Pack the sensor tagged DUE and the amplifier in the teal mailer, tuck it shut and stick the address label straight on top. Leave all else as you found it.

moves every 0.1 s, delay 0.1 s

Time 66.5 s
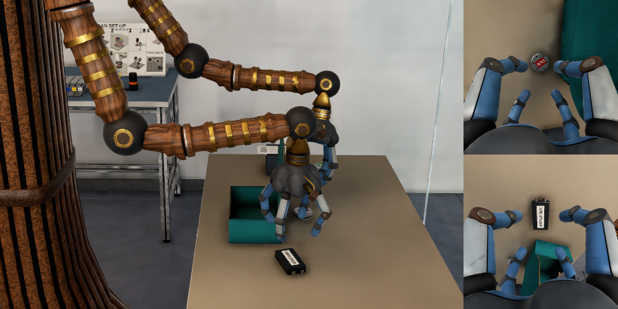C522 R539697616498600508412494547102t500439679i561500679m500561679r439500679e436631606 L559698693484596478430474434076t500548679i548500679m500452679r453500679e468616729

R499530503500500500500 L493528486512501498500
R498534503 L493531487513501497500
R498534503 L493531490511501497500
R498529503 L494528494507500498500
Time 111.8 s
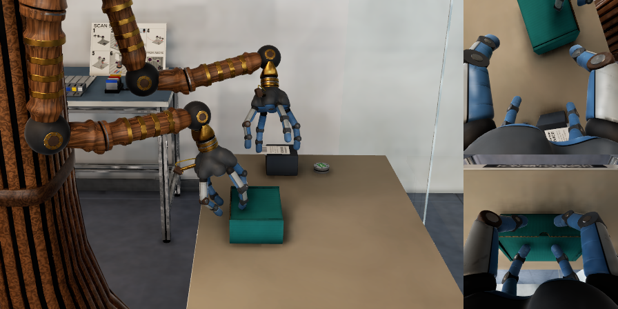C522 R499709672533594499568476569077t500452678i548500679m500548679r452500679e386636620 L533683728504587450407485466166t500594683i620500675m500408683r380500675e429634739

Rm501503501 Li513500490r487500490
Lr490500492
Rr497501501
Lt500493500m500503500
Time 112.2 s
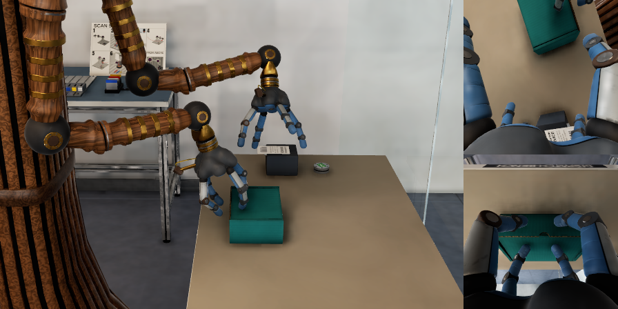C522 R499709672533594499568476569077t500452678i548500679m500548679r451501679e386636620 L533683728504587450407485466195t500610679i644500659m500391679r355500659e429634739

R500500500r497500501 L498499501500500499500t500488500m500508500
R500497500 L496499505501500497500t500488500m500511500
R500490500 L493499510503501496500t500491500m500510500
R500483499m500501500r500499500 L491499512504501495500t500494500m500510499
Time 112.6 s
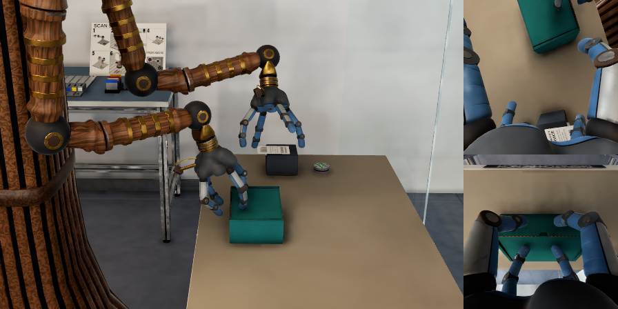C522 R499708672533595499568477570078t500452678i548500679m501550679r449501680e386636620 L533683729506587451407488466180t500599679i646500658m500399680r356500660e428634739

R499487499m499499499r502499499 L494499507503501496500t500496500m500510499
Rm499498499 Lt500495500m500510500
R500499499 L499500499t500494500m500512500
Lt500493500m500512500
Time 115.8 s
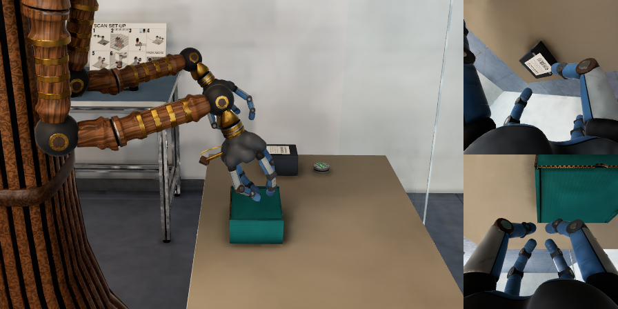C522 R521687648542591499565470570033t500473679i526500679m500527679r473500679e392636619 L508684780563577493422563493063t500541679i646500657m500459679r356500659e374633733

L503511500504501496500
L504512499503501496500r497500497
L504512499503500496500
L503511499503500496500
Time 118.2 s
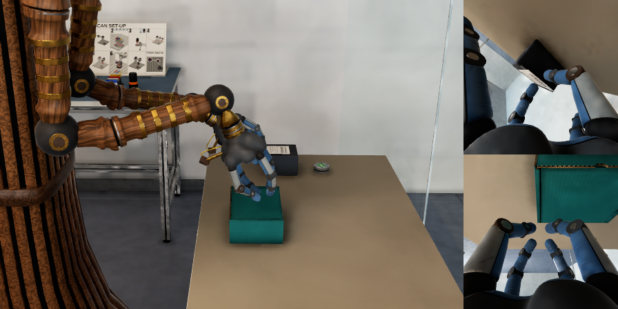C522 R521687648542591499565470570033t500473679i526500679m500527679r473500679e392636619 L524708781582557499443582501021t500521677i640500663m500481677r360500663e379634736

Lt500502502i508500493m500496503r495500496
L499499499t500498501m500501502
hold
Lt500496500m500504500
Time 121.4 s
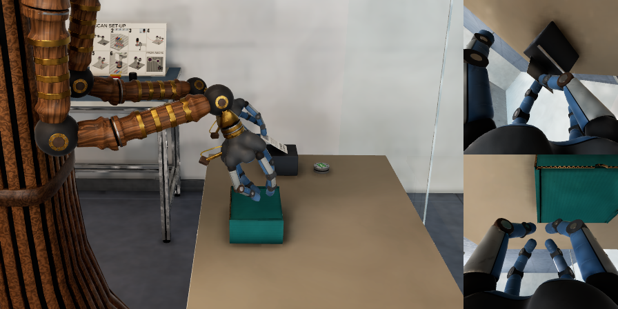C522 R521687648542591499565470570033t500473679i526500679m500527679r473500679e392636619 L527693781582557499443582501000t500508677i616500677m500493678r384500677e378634735

L506468483500504502500
L508475472500506504500
L510483462501509505500
L511490454501512506500
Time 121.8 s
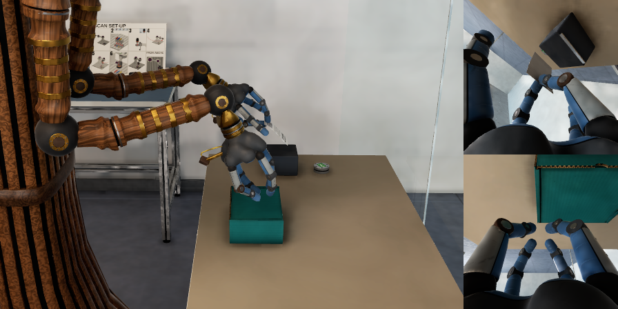C522 R521687648542591499565470570033t500473679i526500679m500527679r473500679e392636619 L530679774580560495440580504000t500508677i616500677m500493678r384500677e378634735

L510493452501515506500
L508494452501517505500
L505495454501518504500
L503495456501518504500
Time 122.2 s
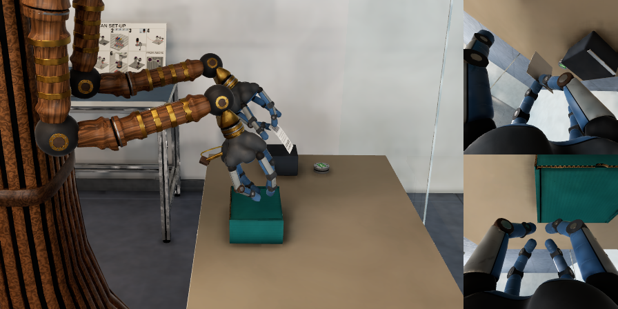C522 R521687648542591499565470570033t500473679i526500679m500527679r473500679e392636619 L534676753571567480436574519000t500508677i616500677m500493678r384500677e384635736

L501496457500518503500
L500498459500519501500
L498500461500519500500
L496500462499519500500
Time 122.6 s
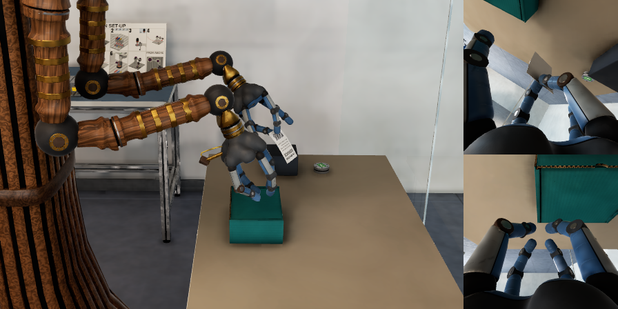C522 R521687648542591499565470570033t500473679i526500679m500527679r473500679e392636619 L534675733561570463441571537000t500508677i616500677m500493678r384500677e390636738

L495501464499518500500
L493502465499518499500
L492503466498518499500
L491502468497518499500
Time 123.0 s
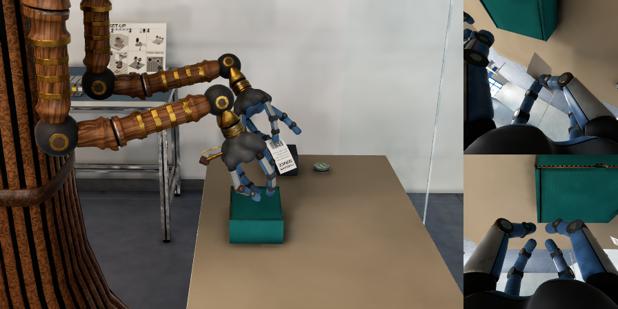C522 R521687648542591499565470570033t500473679i526500679m500527679r473500679e392636619 L532676716548570447454572552000t500508677i616500677m500493678r384500677e395636738

L490503468497519499500
L490504469497519498500
L490504470496518498500
L489504470496517499500
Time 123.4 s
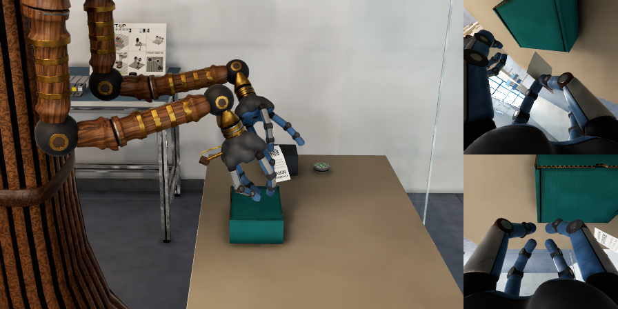C522 R521687648542591499565470570033t500473679i526500679m500527679r473500679e392636619 L528678701533566432472575560000t500508677i616500677m500493678r384500677e401637737

L488504470496518499500
L488505471496518499500
L489505472496517500500
L489504475496515500500
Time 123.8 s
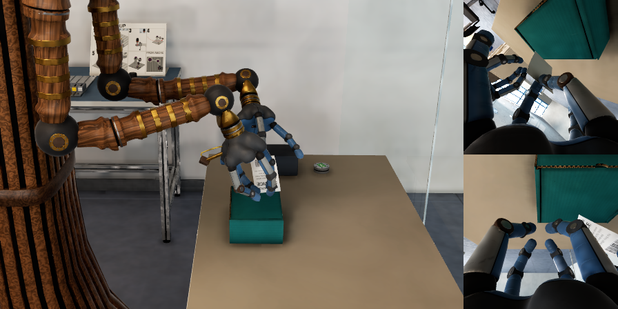C522 R521687648542591499565470570033t500473679i526500679m500527679r473500679e392636619 L522680688514561422490579560000t500508677i616500677m500493678r384500677e408637736

L492503482497512500500
L494502488498508500500
L497500494
hold
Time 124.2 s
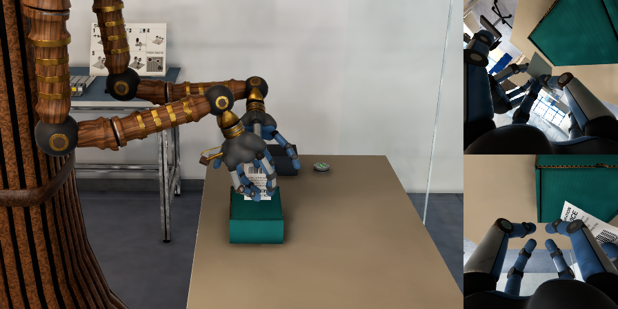C522 R521687648542591499565470570033t500473679i526500679m500527679r473500679e392636619 L518682679499557418501582557000t500508677i616500677m500493678r384500677e415636735

hold
L499503499
L500507498
L500512498
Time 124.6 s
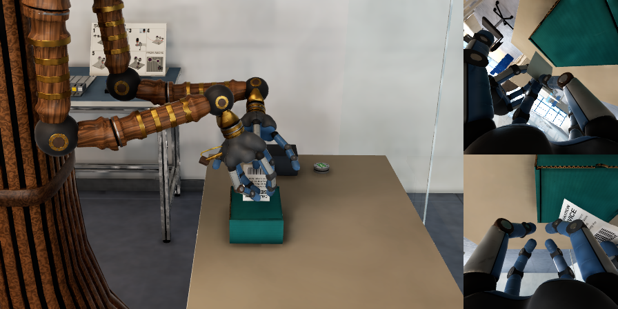C522 R521687648542591499565470570033t500473679i526500679m500527679r473500679e392636619 L518682679499557418501582557000t500508677i616500677m500493678r384500677e415636735

L499515499
R499500501 L499515501
R499501504 L499515503
R499503513 L499515505
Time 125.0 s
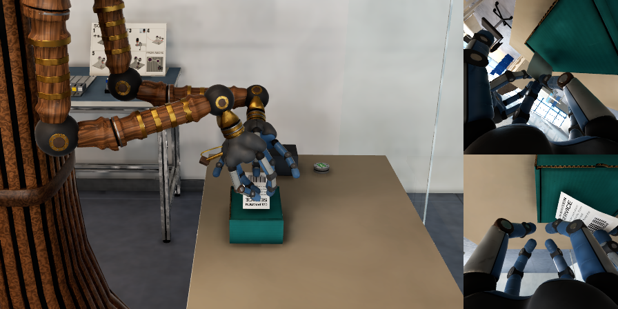C522 R521687648542591499565470570033t500473679i526500679m500527679r473500679e392636619 L518689678498557418501582557000t500508677i616500677m500493678r384500677e416636735

R499506522 L499515508
R500510529 L500515509
R501513533 L500515509
R500517530 L499514508
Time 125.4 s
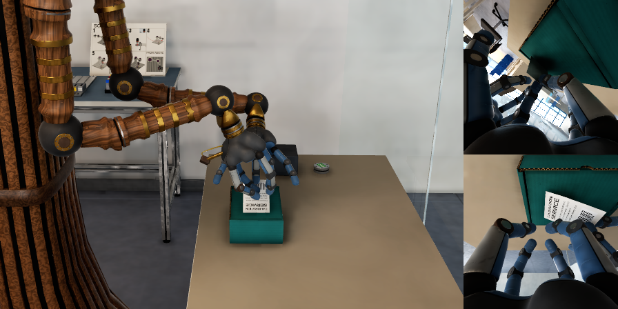C522 R521691657542591499565470570034t500473679i526500679m500527679r473500679e395637619 L518696681499557418501582557000t500508677i616500677m500493678r384500677e417636735

R499520524 L498512507
R499520515 L499508504
R498519509 L499504502
R499516503
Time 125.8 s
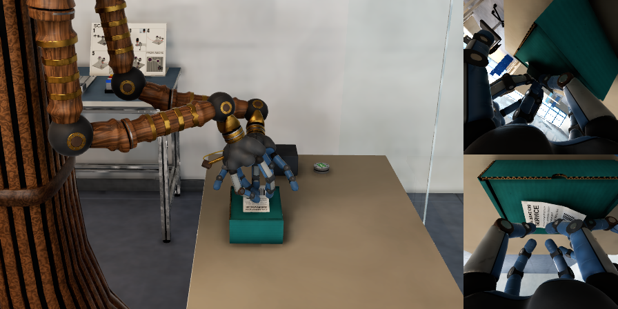C522 R522699668542591498566471570034t500473679i526500679m500527679r473500679e400637619 L518701685499557418501582557000t500508677i616500677m500493678r384500677e418636735

R499512500 Lt500495497i499500500m500509495
R499508499 Lt500498499i499500500m500503498
R499508499i504499502 Lt500501500i501500500m500499500
Rt500497502i505498503 Lt500501500i501500500m500499500
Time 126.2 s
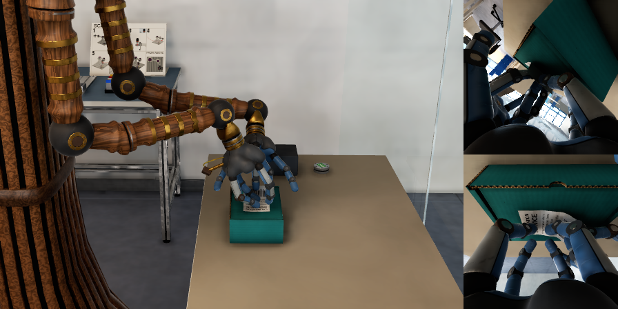C522 R522704669542591499565470570031t500476677i523502677m500527679r473500679e401637619 L518702685499557418501582557000t500508677i615500677m500492678r384500677e418636735

Rt500495503i506497503 Lt500502500m500498500
Rt500494504i507496503 Lt500502499m500497500
Rt500493504i507496504 Lt500503499m500496500
Rt500492504i508496504
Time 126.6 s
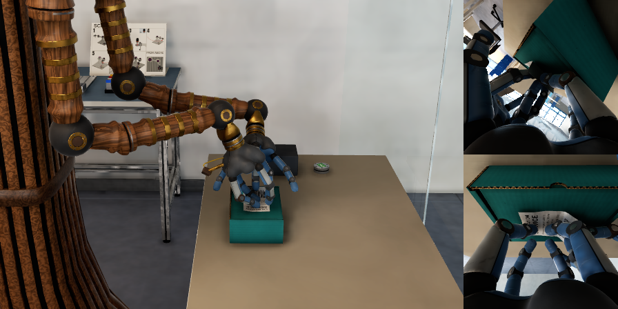C522 R522704668542591499566471570030t500477676i523502677m500527679r473500679e401637619 L518702685499557418501582557002t500512678i617500677m500491678r384500677e419636735

R499507500t500492505i509496504 Lt500501499
Rt500491505i510496504
Rt500490505 Lt500499499
Rt500489505i511496504 Lt500499499
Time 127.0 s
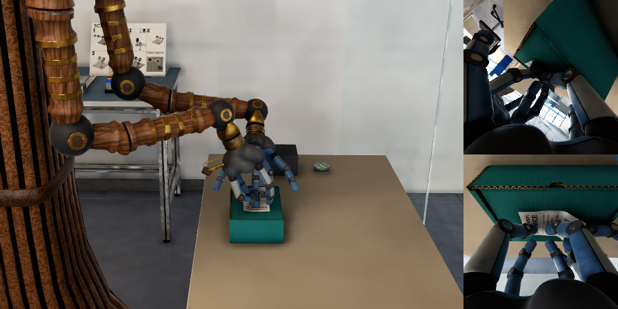C522 R522704669542591499566471570030t500477677i524501677m500527679r473500679e401637619 L518702684499557418501582557007t500515678i617500677m500488678r384500677e419636735

Rt500489505i511496505 L499500502
Rt500488505i512496505 L499500503t500499499
L499500505
Rt500487505i513496505 L500499507t500498498
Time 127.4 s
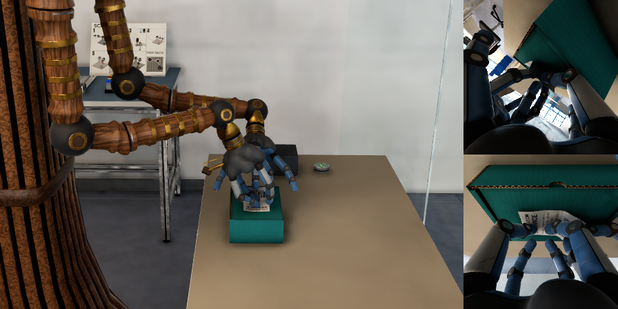C522 R522704669542591499566471570031t500476678i524500678m500527679r473500679e401637619 L518702685499558418501582558007t500515678i617500677m500488678r384500677e419636735

Rt500487506 L500499508
Rt500486506i514497506 L500498508t500495497
R499508499i514497506 L500498510t500494497
Rt500486506i514497506 L499498510t500493496
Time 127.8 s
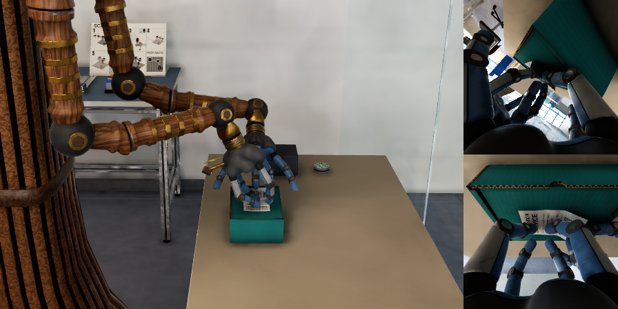C522 R522704669542591499565470570032t500475678i525500678m500527679r473500679e401637619 L518702686498558418501582558010t500517679i617500677m500488678r384500677e419636735

Rt500486506i514497505 L499497509
L499497509t500492495
Rt500486505 L500497508t500492495
Rt500485505 L500497506t500491494
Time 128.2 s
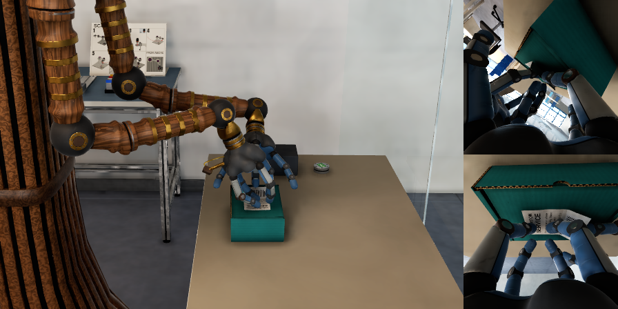C522 R522703669542591500565470569032t500475679i527501679m500527679r473500679e401637619 L518702689499557418501582557010t500517679i617500677m500488678r384500677e419636735

Ri512495505 Lt500490494
hold
Rt500485506 Lt500490494
Ri512495505
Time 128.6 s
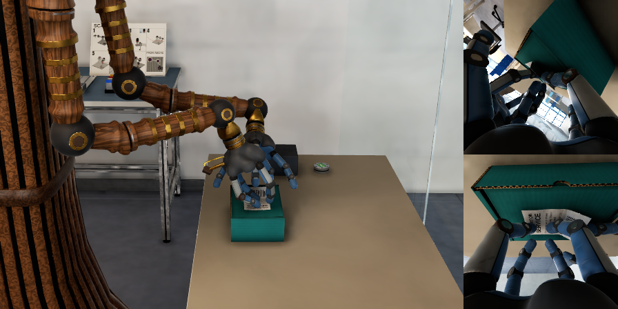C522 R522703669542591500565470569033t500474678i527501679m500527679r473500679e401637619 L518702689498557418501582557008t500515678i617500677m500488678r384500677e419636735

Ri512494505
Rt500485505 L500498504t500498499i505500497m500498500r494500497
Lt500506504i516500491r484500492
Rt500486505 L500499501t500508505i520500489r480500488
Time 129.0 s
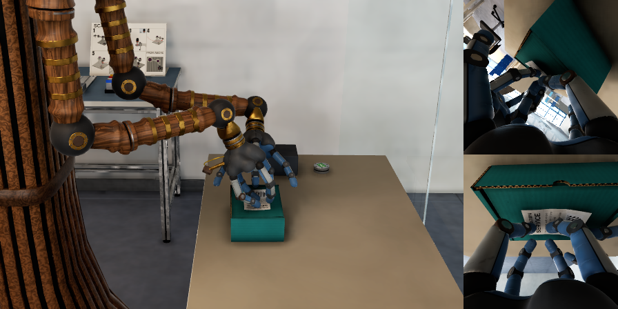C522 R522703670542591500565470570033t500474679i527500679m500527679r473500679e401637619 L518701691499557418501582557000t500507673i617500676m500487678r383500676e419636736

L500499501t500506504i520500487m500498501r482500488
L499499501i513500490r486500489
Rt500487505 L499499501i505500495r490500492
Ri511495504 Lt500501500i508500493
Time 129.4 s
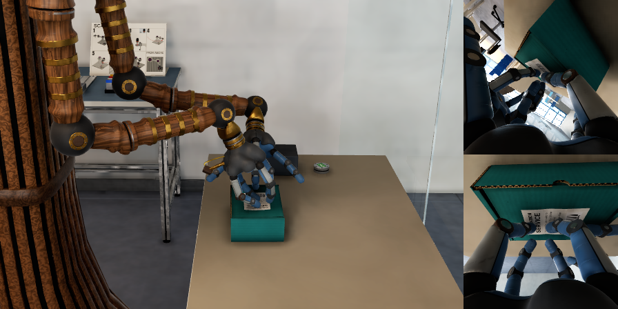C522 R522703670542591500565470570034t500473679i527500679m500527679r473500679e401637619 L518701692499557418501582557010t500515678i639500664m500485678r361500663e419636736

Lr496500497
hold
Rt500488504 Li502500498
hold
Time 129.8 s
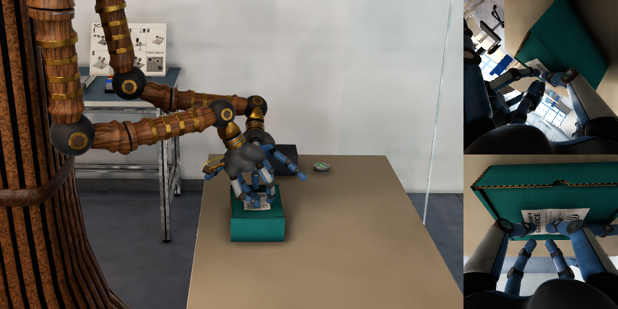C522 R522703670542591500565470569034t500473678i527500679m500527679r473500679e401637619 L518701692499557418501582557011t500516678i646500658m500485679r354500657e419636736

R497507498 L499498503
R497504500499499500500i511494505 L499496509i503500498
R498499505 L499493517502499500500
R498495510500499500500t500491504 L499488524504498499500i502500498
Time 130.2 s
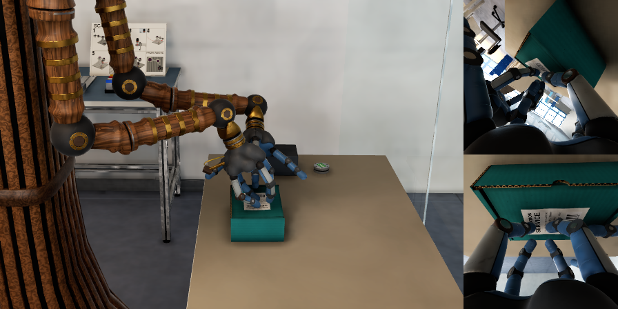C522 R522703670542591500565470570035t500472679i528499679m500527679r473500679e402637619 L518700694499557418501582557011t500516678i644500660m500485679r354500657e419636736

R497494516t500495503i508499503 L497483530506497498500
R498495520t500500501i504500501 L495480534509496497500t500503500m500496500
R499499519t500507498i498503499 L492477533511495497500t500509500m500491500
R499504515t500509496i492504496 L489476531513494497500t500514500m500486500
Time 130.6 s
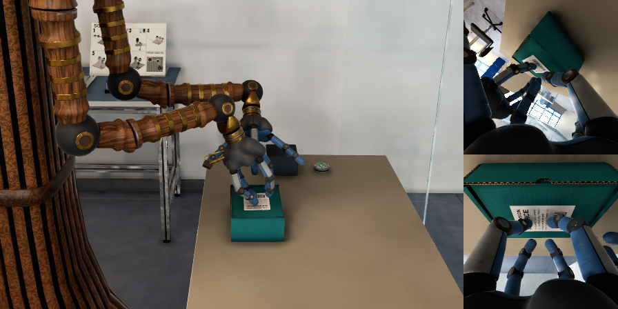C522 R522701676542591500564470571043t500463683i536495683m500527679r473500679e405637620 L518694707504565424500576565013t500517678i646500657m500484679r354500657e414636737

R499508509i492504496 L486476530515493496500t500516500m500483500
R500508503t500504498i494503497 L484477528515493496500t500517501m500481501
R499506500i497502499 L486480523513494497500t500515501m500483501
Ri498501500 L489484519511495497500t500510500
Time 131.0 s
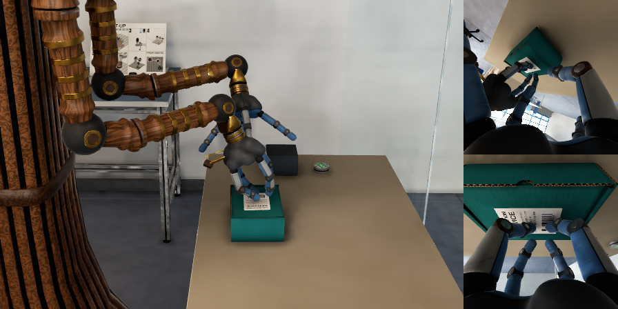C522 R522704681542591499564470571033t500474678i527500678m500527679r473500679e408636620 L513683722516579441496560580049t500535679i646500657m500466678r354500657e401637738

R499500499 L493490512507497498500
R498493498t500493502i504499501m500503500r496500500 L497495505503499499500
R495481494t500486502i510499500m500509500r491500500 L499498501
R491471489t500485500i515499500m500514500r486500500
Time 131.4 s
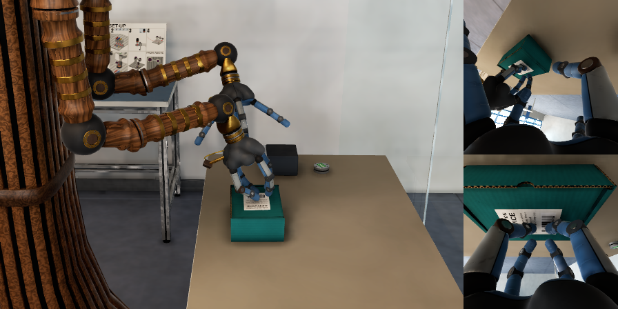C522 R522703681542591500564470571035t500473679i526501679m500527679r473500679e408636620 L510679729522585451494551586070t500545679i646500657m500455679r354500657e395636738

R486465483t500487499i516500500m500515500r485500500
R482464477 L498499499501500500500
R479469470t500497500
R478476464e464498502 L499500499500500500500
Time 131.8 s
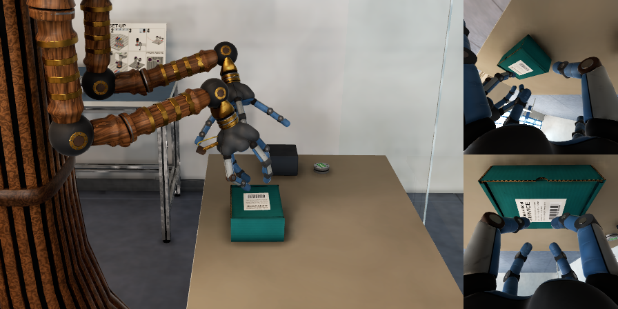C522 R517688674542591500564470571067t500456678i543500679m500543678r457500679e399637619 L510679729522585452494551586070t500545679i646500657m500455679r354500657e395636738

R476482459
R475486457499500500500
R475488458 L499499499
R477489461
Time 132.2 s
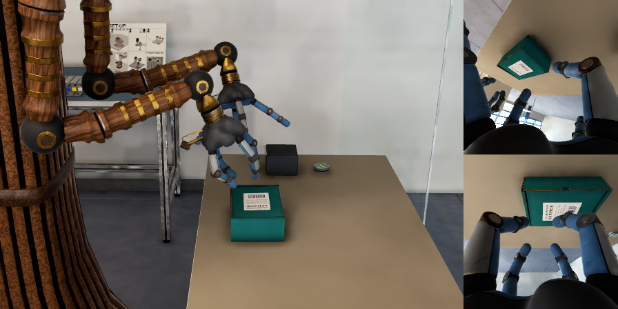C522 R506680657542591501564470571069t500456679i545500679m500545678r455500679e381635620 L510679729521585452494551586070t500545679i646500657m500455679r354500657e395636738

R483492471
R489495481
R494498490
hold
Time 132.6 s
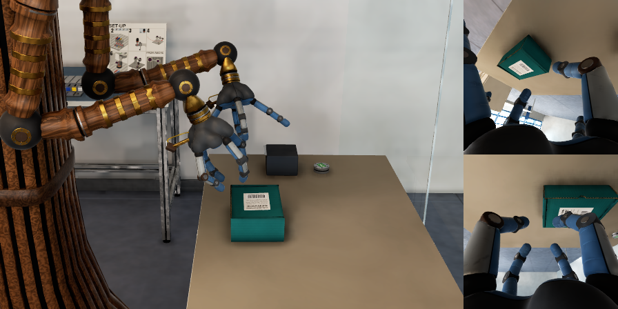C522 R499676645543591500564470571069t500456679i545500679m500545678r455500679e370632620 L510679729522585452494551586070t500545679i646500657m500455679r354500657e395636738

hold
hold
hold
hold
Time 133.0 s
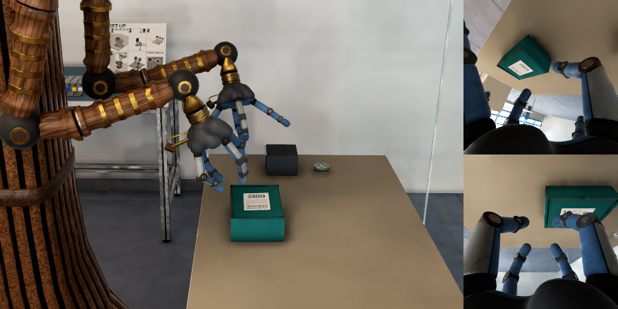C522 R499676644542591500564470571069t500456679i545500679m500545678r455500679e369632620 L510679729521585452494551586070t500545679i646500657m500455679r354500657e395636738

hold
hold
hold
hold
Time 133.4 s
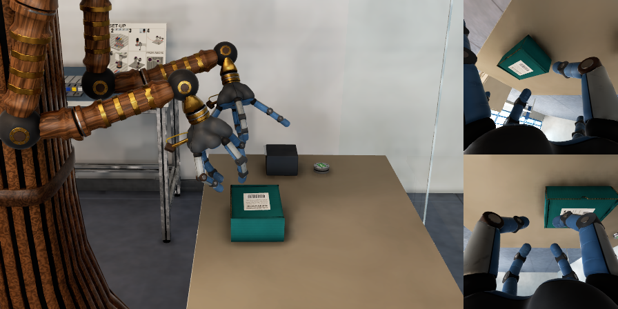C522 R499676644542591500564470571069t500456679i545500679m500545678r455500679e369632620 L510679729521585452494551586070t500545679i646500657m500455679r354500657e395636738

hold
hold
hold
hold
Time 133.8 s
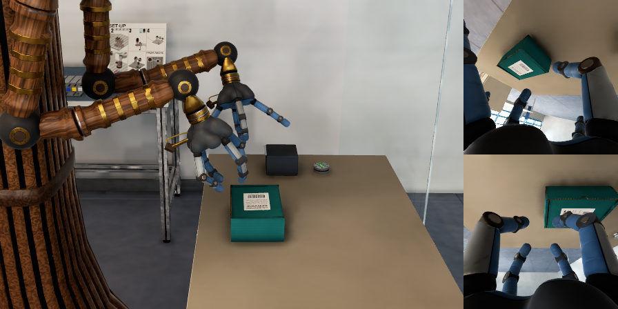C522 R499676644542591500564470571069t500456679i545500679m500545678r455500679e369632620 L510679729521585452494551586070t500545679i646500657m500455679r354500657e395636738

done
